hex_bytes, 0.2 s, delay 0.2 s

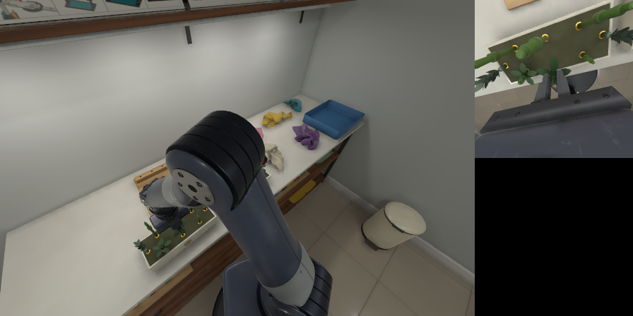R -217 634 256, 1 100 0, 75 -1 66, 15. Base. Camera 774, 0 72 69, 100 0 0

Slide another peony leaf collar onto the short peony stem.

80080180B800800800BF4800800800
